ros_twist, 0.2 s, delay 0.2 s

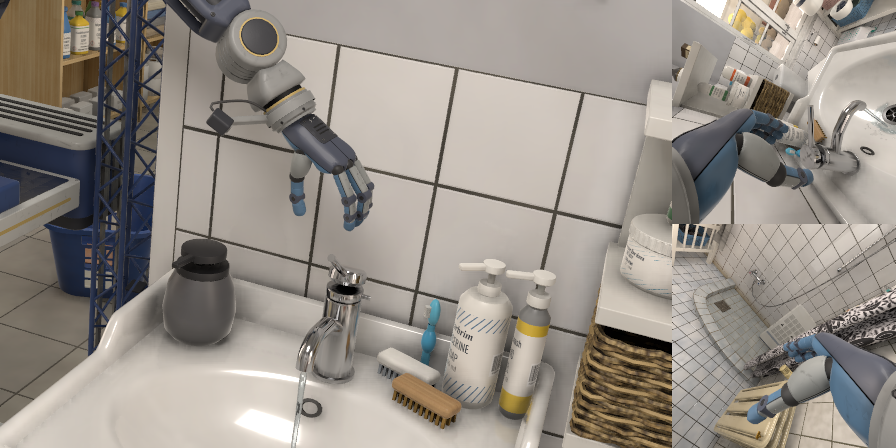R 627 74 1166, 0 0 -100, 100 0 0, 81, tips 13 -10 103, 18 89 104, 3 90 105, -11 90 102. L 227 720 1087, -11 13 -99, -23 -97 -10, 59, tips 13 -4 104, 18 -75 106, 3 -75 105, -10 -76 102. Camera 1234 1017 1487, -90 -25 -37, -32 94 13

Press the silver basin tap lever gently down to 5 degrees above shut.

right_twist: {linear: {x: 0.000, y: 0.000, z: 0.000}, angular: {x: 0.00, y: 0.00, z: 0.00}}
right_gripper: {position: 0.081}
right_thumb: {thumb_x: 0.000, thumb_y: 0.000, thumb_z: 0.000}
right_index: {index_x: 0.000, index_y: 0.000, index_z: 0.000}
right_middle: {middle_x: 0.000, middle_y: 0.000, middle_z: 0.000}
right_ring: {ring_x: 0.000, ring_y: 0.000, ring_z: 0.000}
left_twist: {linear: {x: 0.050, y: -0.006, z: -0.039}, angular: {x: 0.00, y: 0.00, z: 0.00}}
left_gripper: {position: 0.059}
left_thumb: {thumb_x: 0.000, thumb_y: 0.000, thumb_z: 0.000}
left_index: {index_x: 0.000, index_y: 0.000, index_z: 0.000}
left_middle: {middle_x: 0.000, middle_y: 0.000, middle_z: 0.000}
left_ring: {ring_x: 0.000, ring_y: 0.000, ring_z: 0.000}
